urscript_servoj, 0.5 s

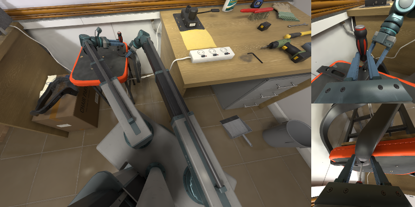R joints -54 233 238 36 -66 -65, 507 692 592, -21 64 -74, -94 -35 -4, 47. L joints 70 144 144 69 -93 88, 493 728 683, 86 -37 -36, -40 -92 -1, 20. Torso joints 281. Camera 11 39 1211, 36 27 -89, 59 -81 0
servoj([-0.9512, 0.233, 0.238, 0.6266, -1.1588, -1.1264]) # right
rq_move(106) # right
servoj([1.2156, 0.144, 0.144, 1.2032, -1.6201, 1.5438]) # left
rq_move(191) # left
set_torso([0.281])

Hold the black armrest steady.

servoj([-0.9515, 0.232, 0.237, 0.6231, -1.1490, -1.1090]) # right
rq_move(134) # right
servoj([1.1877, 0.188, 0.188, 1.1712, -1.9774, 1.3992]) # left
rq_move(255) # left
